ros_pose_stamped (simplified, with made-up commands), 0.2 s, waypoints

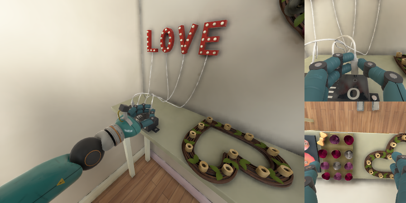R 396 -191 242, 0 0 -100, 0 100 0, 126, tips 0 -75 146, 12 74 147, -12 74 147. L 437 278 82, 100 0 1, 0 -100 -8, 6, tips 0 11 144, 12 -10 145, -12 -12 146. Base. Head 39 29. Camera 179 57 310, 68 55 -48, 63 -78 0
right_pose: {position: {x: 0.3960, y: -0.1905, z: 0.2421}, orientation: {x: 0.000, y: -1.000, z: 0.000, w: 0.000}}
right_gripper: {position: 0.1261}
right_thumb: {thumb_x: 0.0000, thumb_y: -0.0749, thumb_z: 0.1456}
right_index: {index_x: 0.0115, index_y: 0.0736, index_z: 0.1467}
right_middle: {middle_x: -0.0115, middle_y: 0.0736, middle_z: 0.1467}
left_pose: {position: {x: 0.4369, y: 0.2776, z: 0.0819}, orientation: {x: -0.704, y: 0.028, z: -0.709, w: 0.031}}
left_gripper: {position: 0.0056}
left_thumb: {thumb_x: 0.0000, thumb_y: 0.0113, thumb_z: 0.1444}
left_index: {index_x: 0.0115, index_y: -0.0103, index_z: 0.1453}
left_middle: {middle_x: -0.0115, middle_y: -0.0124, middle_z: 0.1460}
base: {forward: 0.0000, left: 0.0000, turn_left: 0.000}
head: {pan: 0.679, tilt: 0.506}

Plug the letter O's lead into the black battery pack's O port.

left_pose: {position: {x: 0.4377, y: 0.2783, z: 0.0771}, orientation: {x: -0.697, y: 0.029, z: -0.715, w: 0.033}}
left_gripper: {position: 0.0000}
left_thumb: {thumb_x: 0.0000, thumb_y: -0.0117, thumb_z: 0.1317}
left_index: {index_x: 0.0115, index_y: 0.0066, index_z: 0.1372}
left_middle: {middle_x: -0.0115, middle_y: 0.0060, middle_z: 0.1374}
base: {forward: 0.0001, left: 0.0001, turn_left: 0.000}
